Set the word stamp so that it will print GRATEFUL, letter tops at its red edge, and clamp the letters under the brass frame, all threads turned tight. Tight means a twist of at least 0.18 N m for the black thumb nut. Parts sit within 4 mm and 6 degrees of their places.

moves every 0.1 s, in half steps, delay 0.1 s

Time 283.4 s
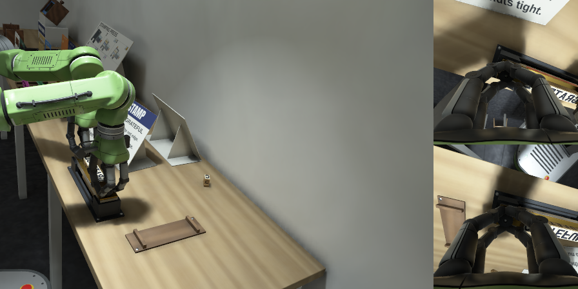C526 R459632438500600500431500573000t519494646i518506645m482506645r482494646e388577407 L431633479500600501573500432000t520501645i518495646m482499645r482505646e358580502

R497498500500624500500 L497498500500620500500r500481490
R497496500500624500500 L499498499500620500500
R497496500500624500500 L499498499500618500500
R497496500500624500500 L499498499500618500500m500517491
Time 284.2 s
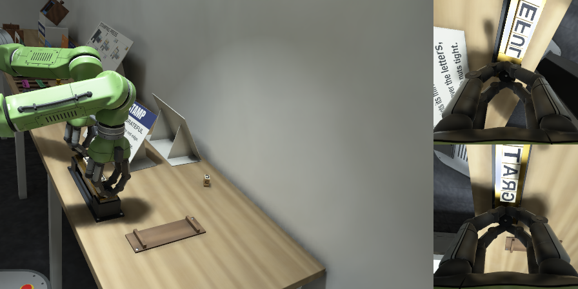C526 R458633438500600500584501555000t519494646i518506645m482506645r482494646e389582408 L431633479501600500425500434000t520501645i518495646m482499646r482505646e357575503

Rt500510495i500487493m500486493r500515492 L497498497500506500500
Rt500508496i500489495m500489495r500512494 L497498497t499492496i500517491m500515492r500483491
Ri500490495r500512495 Lt499494497i500515493m500512494r500486493
Rt499504498i500494497m500493497r500508497 Lt499498498i500510495m500507496r500491495
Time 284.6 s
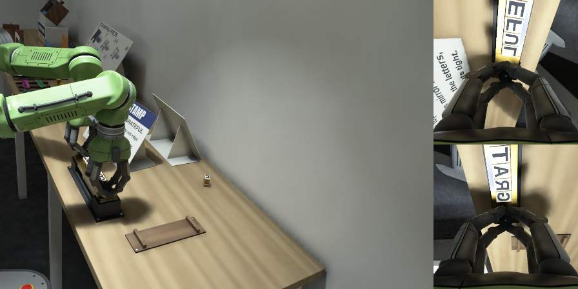C526 R459632438499600500585501552000t519494646i518506645m482506645r482493646e389582408 L431633479500600500423501436000t520501645i518495646m482498646r482505646e357575503

Rt499497500i500502500m500502500r500499499 Lt499507500i500498498m500495499r500502498
Rt499491501i500509501m500509501r500492500 Lt499514502i500490500m500487501r500510501
Rt500490501i500510501m500510501r500491500 Lt499515502i500488500m500485501r500512501
Rt500491501i500510501m500510501r500491501 Lt499514502i500489501m500485502r500513502
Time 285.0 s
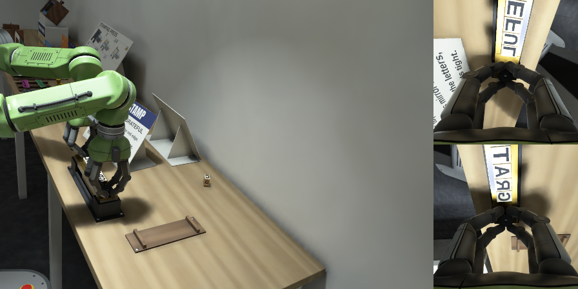C526 R458632438499600500585501552006t518488646i518511646m482511646r482489646e389582408 L431633479500600500423500436004t519510646i518490646m482493645r482509645e357575503

Rt500497500i500505501r500495501 Lt499505501i500491501m500487502r500506501
Ri500501500m500502500r500498500 Lt499500500i500495501m500494501r500502500
Rm500499500 Lt500498500i500500501m500501500r500499500
Rr500501500 Li500502500
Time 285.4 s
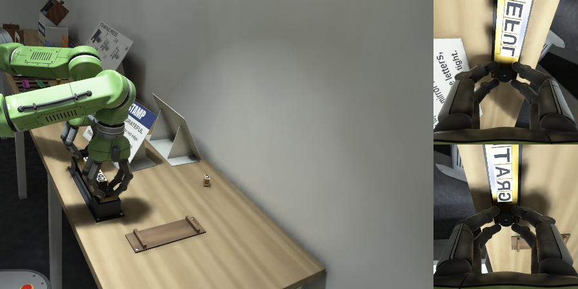C526 R458632438499600500585501553018t518483647i518517647m482518647r482483646e389582408 L431632479501600500423500436021t518518647i518481647m482480647r482517647e357575503

L497498500i500503500
Lm500502500
R499496499 L497496500500498500500
R499490499501486499500 L497492500500486500500
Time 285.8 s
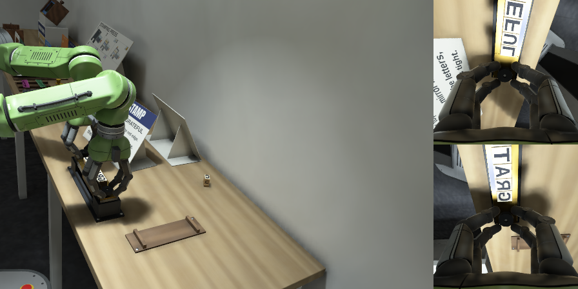C526 R458632438499600500585501553018t518483647i518517646m482517647r482484647e389582408 L431632479500600500423500436018t518517647i518483647m482483647r482517647e357575503

R499484499501468499500 L500484500500468500500
R497482500500434500500 L500482500500436500500
R497484500500404500500 L499482499500408500500
R497490500500386500500 L497490500500390500500
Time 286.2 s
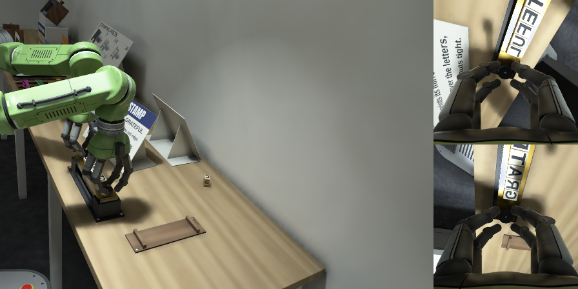C526 R458629438500600500564500577018t518483647i518517646m482516647r482484647e389581408 L431629479500600500447500415017t518517647i518483647m482484647r482517647e358575503

R497494500500382500500 L497496500500388500500
R499498501500380500500 L499498499500386500500
R500500500500380500500 L499500499500386500500
R500500500500382500500 L500498500500386500500
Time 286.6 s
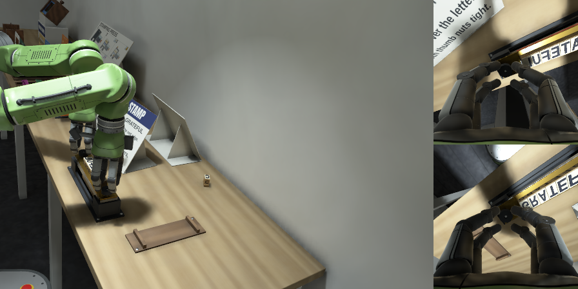C526 R458629438500600500486500599018t518483647i518517646m482516647r482484647e389578408 L431629479500600500524500403017t518517647i518483647m482484647r482517647e358578502

R497498500500382500500 L497500500500386500500
R497498500500382500500 L497498500500386500500
R497498500500382500500 L497500500501388501500
R499500499500380500500 L499498499500386500500
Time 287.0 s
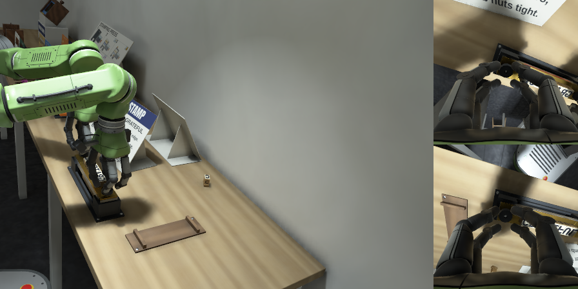C526 R458629438499600500417500556018t518483647i518517646m482516647r482484647e389576408 L431628479501600500586499449017t518517647i518483647m482484647r482517647e358580502

R499498499500380500500 L499500499500386500500
R499498499500382500500 L497500500500388500500
R497498500501382499500 L499500501500388500500
R497500500501382499500 L497500500500386500500
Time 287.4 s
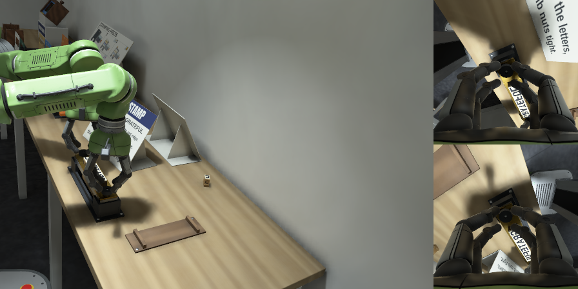C526 R459628438499600500403499476018t518483647i518517646m482516647r482484647e389573407 L431629479500600500596500527017t518517647i518483647m482484647r482517647e359583502

R497500500500388500500 L499500499500390500500
R497508500500424500500e499478499 L499508499500426500500e503508500
R497520500500466500500t500502500i500498500m500497500r500502500 L500518500t500497500i500503500m500502500r500498500e500508500
R499520499t500505500i500496500m500495500r500505500 L499520499500494500500t500495500i500506500m500505500r500495500e497504500
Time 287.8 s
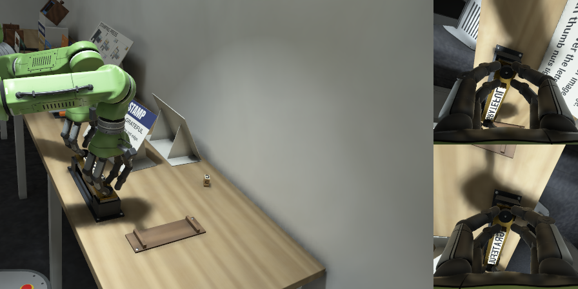C526 R458630438500600500438499422017t518483646i518516646m482516647r482484647e388569407 L431630479501600500562499578016t518516647i518484647m482484647r482516647e359585502

R499512499i500496500m500495500 L497514500t500495500m500505500r500495500
Rt500505500i500496500m500495500r500505500 Lt500495500i500506500m500505500r500495500
Rt500505500i500496500m500495500r500505500 Lt500495500i500506500m500505500r500495500
Rt500505500i500496500m500495500r500505500 Lt500495500i500506500m500505500r500495500
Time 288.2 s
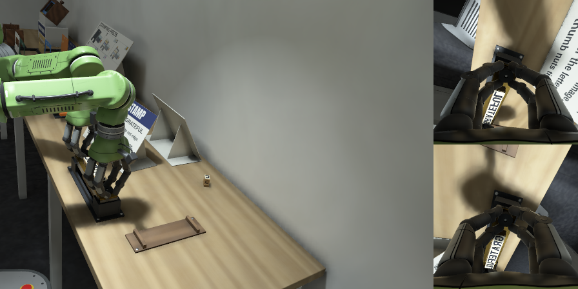C526 R459632438500600500438499422008t518489647i518512646m482511647r482489647e388570407 L431632479500600500562500579005t518511647i518490647m482489647r482512647e359586502

R497500500500506500500t500501500i500495500m500494500r500506500 L497500500500506500500t500494500i500505500m500506500r500499500
R497500500500544500500i500495500m500499499r500506499 L497500500500542500500t500497499i500504498m500504498r500496498
R497500500500590500500t500499499i500495500r500505499 L499500499500586500500t500493496i500511494m500511494r500488494
R499500499499618499500t500504499i500497499m500494498r500505498 L499500499500614500500t500489494i500518490m500517491r500481491
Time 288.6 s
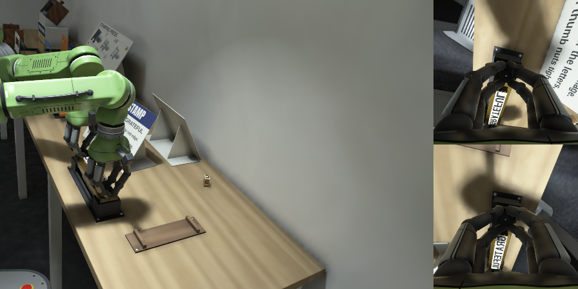C526 R458632438500600500424499435003t518489647i518508647m482509647r482493647e388570407 L431632479500600500575500566000t519507647i518493647m482492647r482511647e359585502

R499500499499624499500t500510496i500491495m500486494r500511494 L497498500500618500500t500486493i500522489m500520490r500478490
R499500499500622500500t500514494i500484491m500479490r500518490 L497496500500618500500m500518491
R499498499501624499500t500514493i500482490m500478489r500520489 L499496499500620500500
R499496499499624499500i500483491m500482490 L499496499500620500500
